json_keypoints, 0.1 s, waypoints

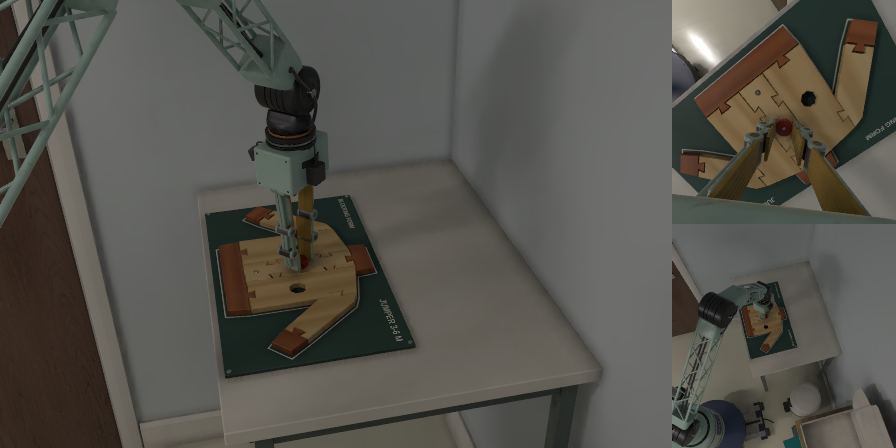R 595 604 50, 0 0 -100, 71 71 0, 31. Base. Camera 441 -657 903, 15 83 -53, 98 -20 -3
{"arm": {"points": [595.6, 603.9, 170.2, 577.3, 586.1, 50.1, 613.4, 622.4, 50.2]}, "base": [0.0, 0.0, 0.000]}

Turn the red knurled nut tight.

{"arm": {"points": [595.0, 604.6, 170.2, 572.7, 583.6, 50.2, 616.8, 626.4, 50.2]}, "base": [0.4, 0.0, 0.000]}
